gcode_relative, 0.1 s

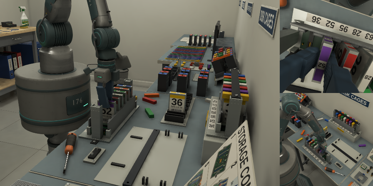R 408 -94 951, 1 0 -100, -27 96 0, 14. Base. Camera 1017 -831 1343, -50 79 -34, 84 54 2

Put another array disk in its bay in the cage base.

G91 G1 X0.0 Y0.0 Z0.0 A0.0 B0.0 C0.0 S29.1
